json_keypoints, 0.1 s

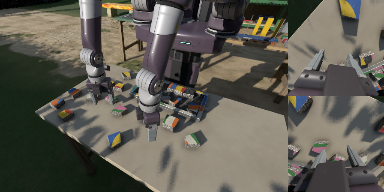R 444 -186 875, 0 1 -100, 47 -88 -1, 69. L 475 74 875, 0 0 -100, -74 -67 0, 74. Base. Camera 771 229 1322, -66 -39 -64, -51 86 -1
{"right": {"points": [444.9, -187.0, 995.3, 423.2, -146.6, 875.7, 465.5, -225.2, 874.8]}, "left": {"points": [476.0, 73.6, 994.8, 440.3, 42.6, 874.8, 510.4, 105.7, 874.8]}, "base": [0.0, 0.0, 0.000]}

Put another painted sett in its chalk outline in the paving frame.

{"right": {"points": [487.4, -236.7, 994.2, 474.8, -193.5, 874.3, 499.1, -279.4, 874.1]}, "left": {"points": [501.6, 35.8, 994.8, 470.8, 0.2, 874.8, 533.3, 70.7, 874.8]}, "base": [0.1, 0.0, 0.000]}
